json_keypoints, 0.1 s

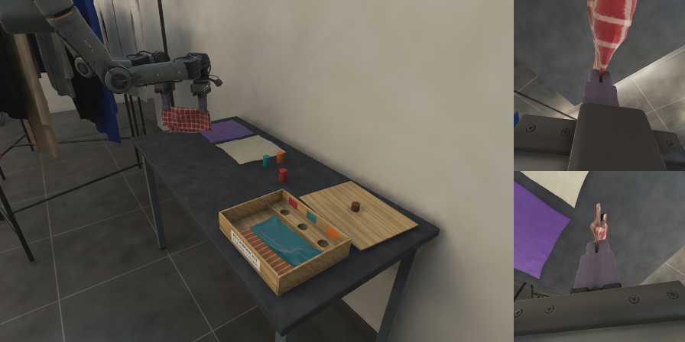R 539 -147 959, 0 0 -100, -71 -71 0, 3. L 412 -20 960, 0 0 -100, -71 -71 0, 2. Base. Camera 31 -1444 1402, 46 75 -48, 85 -52 1
{"right": {"points": [539.6, -147.7, 1079.2, 547.1, -139.1, 959.2, 531.1, -155.2, 959.2]}, "left": {"points": [412.5, -20.7, 1079.7, 404.7, -28.0, 959.7, 420.3, -12.4, 959.7]}, "base": [0.0, 0.0, 0.000]}

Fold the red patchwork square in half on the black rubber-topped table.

{"right": {"points": [540.8, -150.9, 1080.2, 549.3, -141.7, 960.2, 531.6, -159.4, 960.2]}, "left": {"points": [413.9, -23.3, 1080.4, 405.8, -31.0, 960.4, 421.9, -14.9, 960.4]}, "base": [12.0, -21.9, -0.039]}
